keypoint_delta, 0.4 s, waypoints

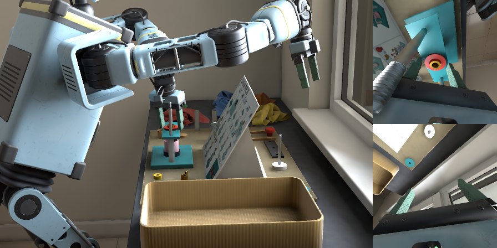R 361 341 1602, 23 97 -12, 46 1 89, 110. L -65 518 1771, 10 98 18, -88 0 47, 61. Base. Camera 654, -1 28 96, 100 3 0

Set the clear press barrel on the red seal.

R500500500 L498419501510499508500500491 B500500500
